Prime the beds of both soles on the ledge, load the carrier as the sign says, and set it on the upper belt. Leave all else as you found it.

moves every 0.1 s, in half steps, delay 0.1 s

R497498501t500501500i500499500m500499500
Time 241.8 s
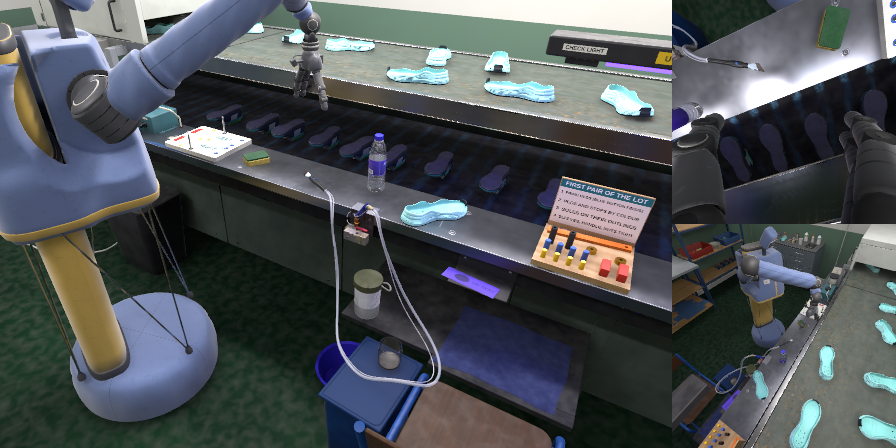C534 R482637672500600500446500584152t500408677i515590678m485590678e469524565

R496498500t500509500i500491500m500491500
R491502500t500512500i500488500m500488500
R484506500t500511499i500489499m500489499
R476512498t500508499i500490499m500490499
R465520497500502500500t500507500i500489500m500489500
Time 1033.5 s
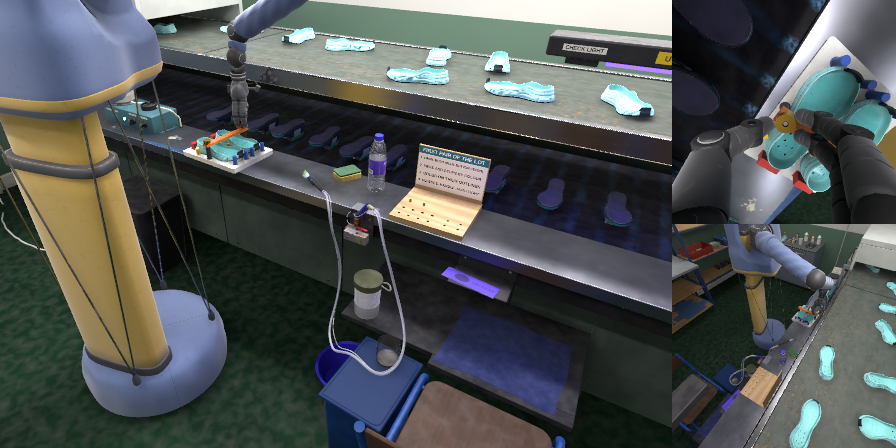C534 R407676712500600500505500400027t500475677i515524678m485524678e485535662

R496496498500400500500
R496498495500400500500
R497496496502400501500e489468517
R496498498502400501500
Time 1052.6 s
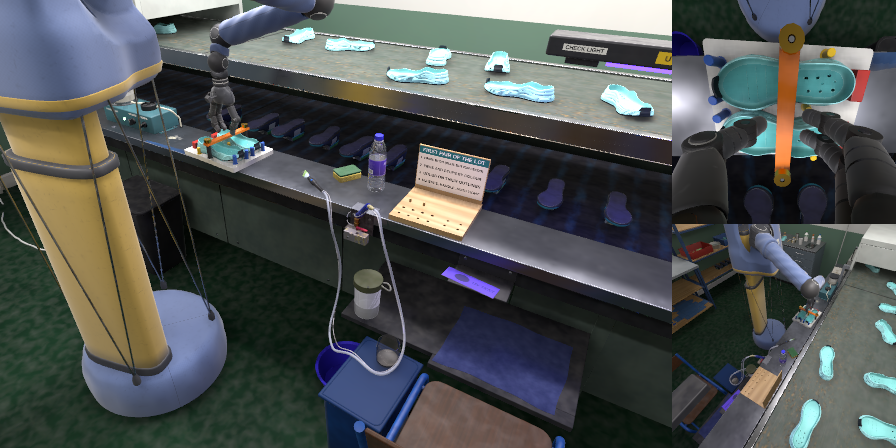C534 R393676692500600500420501560044t500466677i515533678m485533678e486550656

hold
R498508499
R497518501
R496526500
R496530500502498501500
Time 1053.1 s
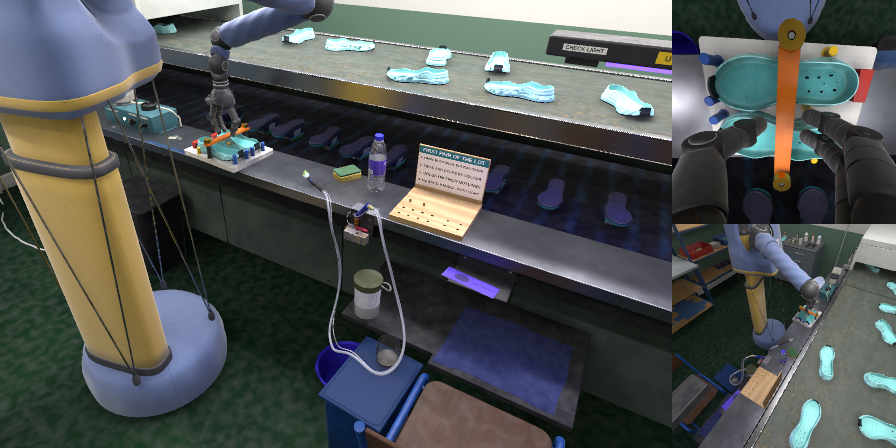C534 R393679692500600500420501560044t500466677i515533678m485533678e485552656

R496526498
R498514499
R497504501
hold
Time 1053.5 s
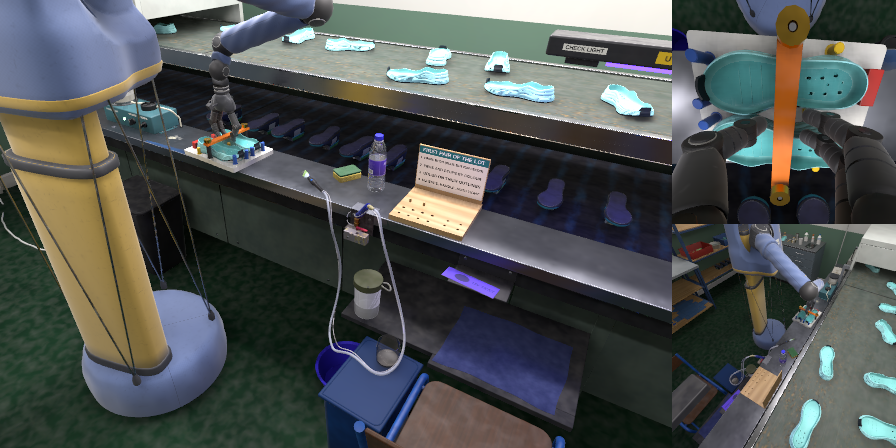C534 R393683692500600500420500560044t500466677i515533678m485533678e485555655

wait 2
Rt500505500i500494500m500495500
hold
Rt500505500i500494500m500495500
Rt500505500i500494500m500495500
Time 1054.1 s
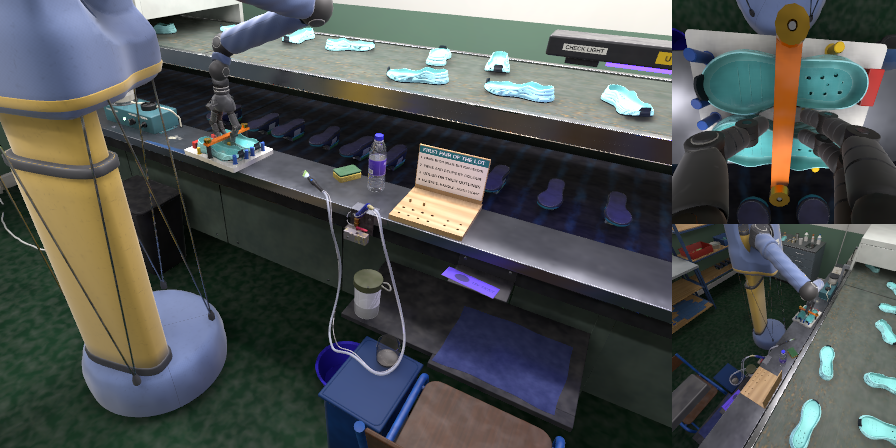C534 R393684692500600500420500560037t500470677i515529678m485529678e485555655

Rt500505500i500494500m500495500
Rt500505500i500494500m500495500
Rt500505500i500494500m500495500
Rt500500501i500494500m500495500
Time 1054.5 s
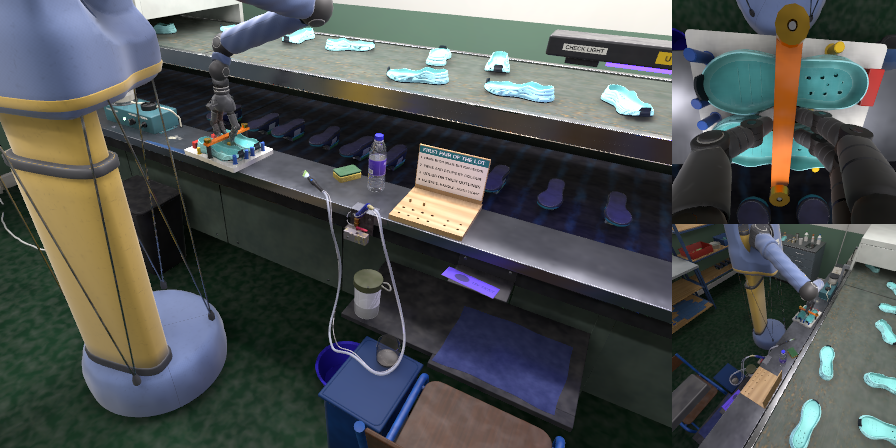C534 R393684692500600500420500560025t500475677i515522678m485524678e485555655

Rt500499500i500499500m500495500
Rt500506498i500495498m500496499
Rt500519492i500486494m500488495
Rt500530486i500478490m500480491
R498494499t500532485i500475489m500477490
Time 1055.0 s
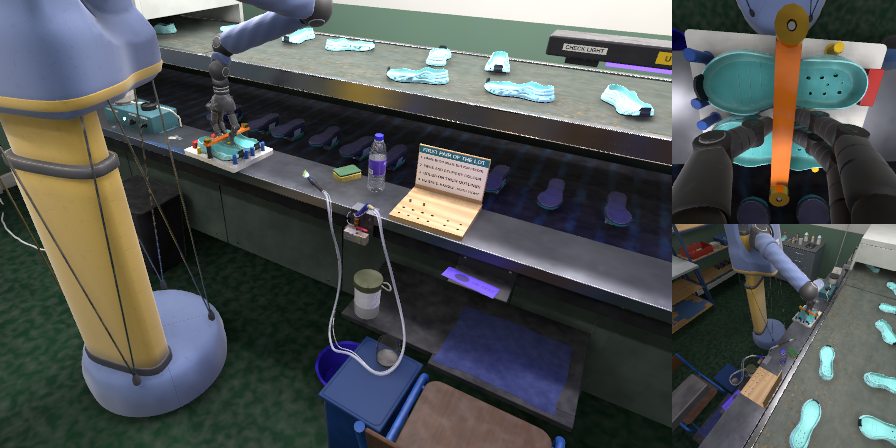C534 R393684692500600500420500560020t500477676i515520678m485520678e485555655

R496486498
R496474498t500530486
R496460498
R497442501t500530485e512464502
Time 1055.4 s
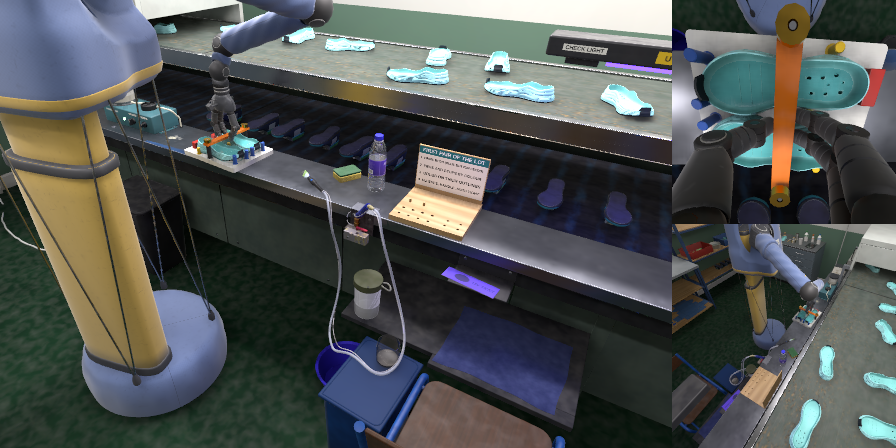C534 R393683692500600500420500560019t500478676i515519678m485520678e485555655

R496418503e511454506
R491406504e506452510
R483402507e503448515
R473402513e492446527
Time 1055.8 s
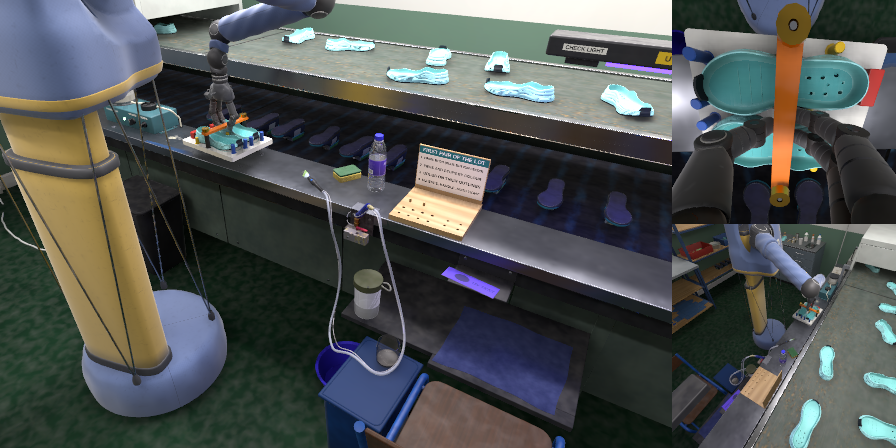C534 R393670693500600501420500560019t500479676i515520678m485520678e486548657

R464398521500498500500e483444536
R456398526e475446541
R455400528498498499500e475444541
R453402527498498499500e470444543
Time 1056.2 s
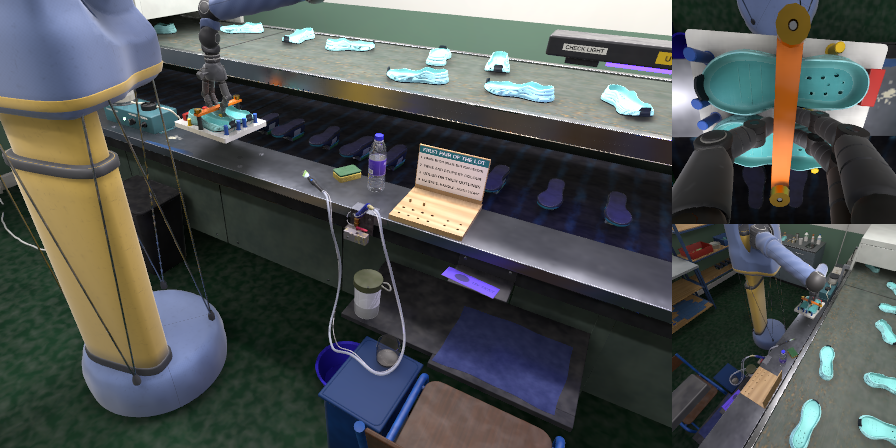C534 R386652697500600501419499559019t500479676i515520678m485520678e483537664

R453402527500498500500e473444538
R454402525500498500500e471440537
R456402526500498500500e470442534
R455402528500498500500e468440533
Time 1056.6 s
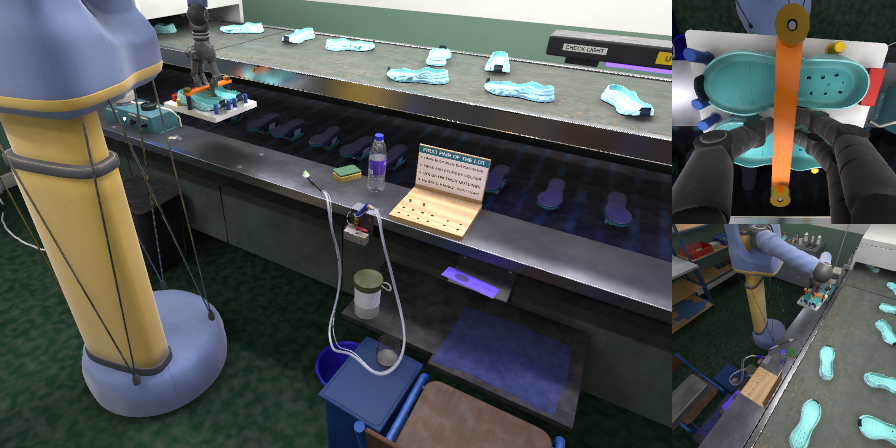C534 R377634702500600500419500558019t500478676i515520678m485520678e476526673

R453402527e467442532
R454404525500498500500
R454402525500496500500e468418526
R454404525e467410523
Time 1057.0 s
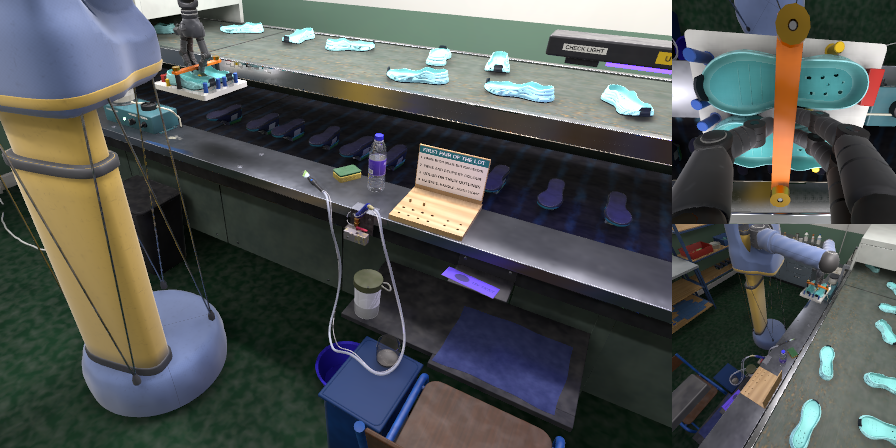C534 R368615709500600500418500557019t500479676i515520678m485520678e468514681

R453400527e464420521
R453404527500498500500e461426518
R456406531e460424515
R463414544500498500500e461410509
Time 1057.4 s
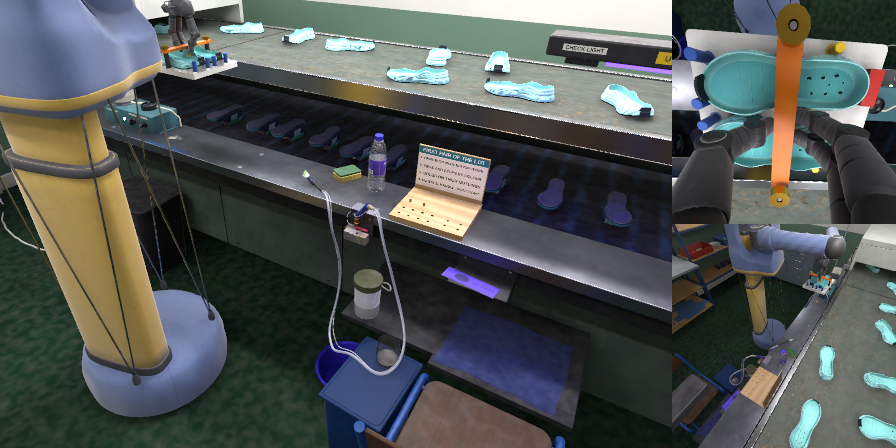C534 R359597715500600500417500555019t500479676i515520678m485520678e459497687

R470424563e454380500
R486448581e449370493
R498468592e446382491
R508484598e452418497
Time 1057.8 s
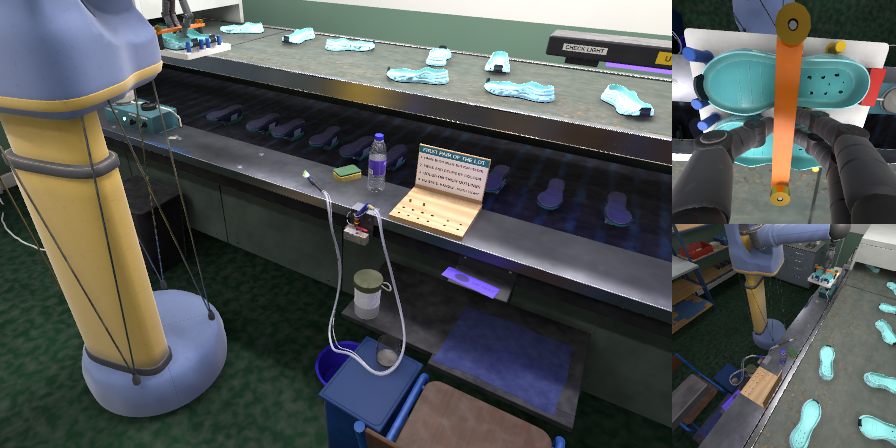C534 R353585727500600500416500555018t500479676i515519678m485520678e449475688

R513490598e463464505
R513492598502500501500e469498515
R513492598e466510520
R511490597e463512523
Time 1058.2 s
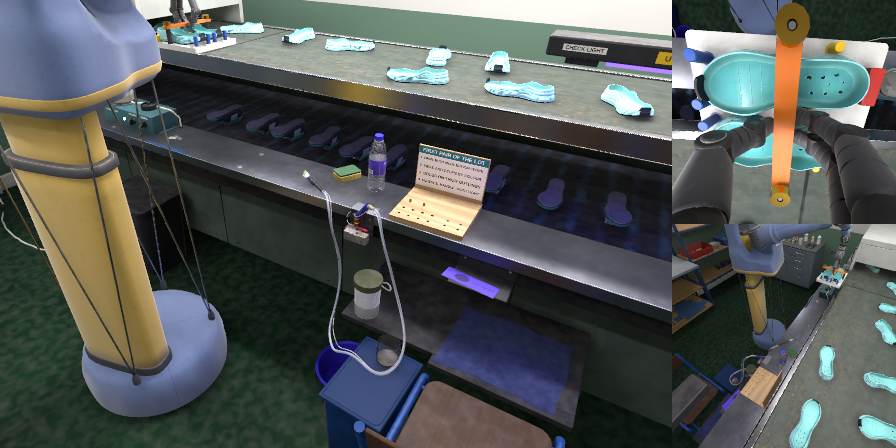C534 R356584748500600499416500555019t500479676i515519678m485520678e440465689

R509488596e457512525
R508488595e452512526
R509490596e446514528
R511490597e441518529
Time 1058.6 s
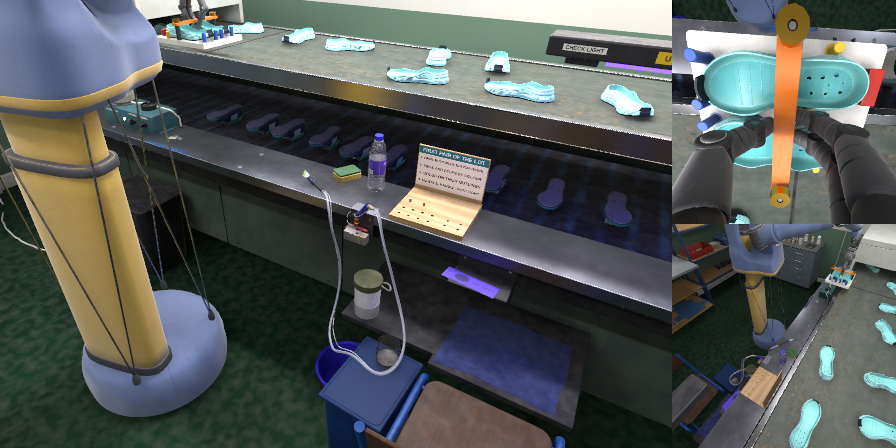C534 R358585769500600499416500555019t500479676i515520678m485520678e431467694

R510490599e434520530
R511490597e427524531
R509490596e416530534
R510490594e409534533
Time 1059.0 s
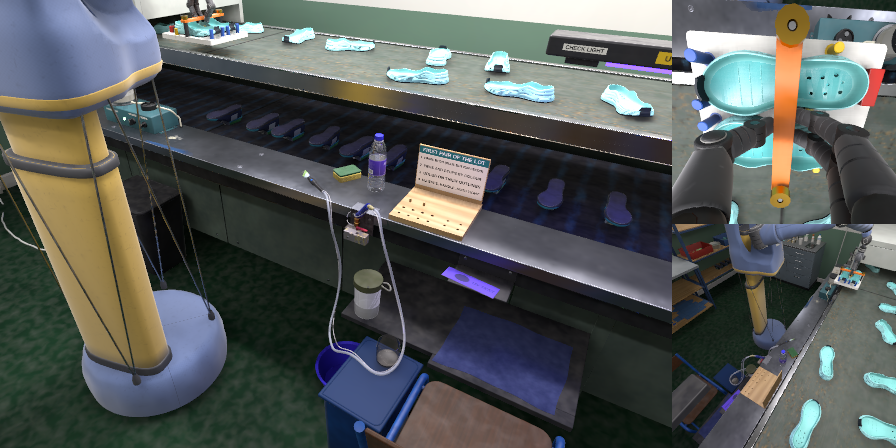C534 R361585791500600499416500555019t500479676i515520678m485520678e418471700

R510492594e398542533
R513500585e399554532
R517516569e407566529
R519526549e426570524
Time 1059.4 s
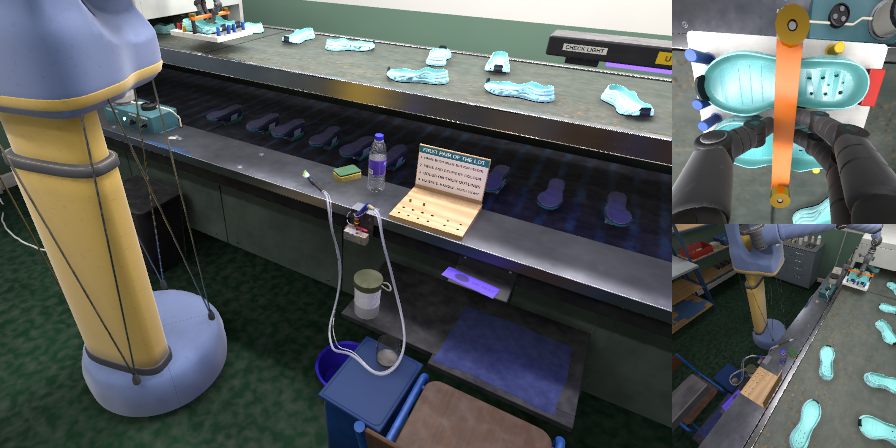C534 R364587810499600499416500555019t500479676i515520678m485520678e399478707

R517532532e440566518
R514530517e457554513
R509526505e470542509
R504518497e478534506
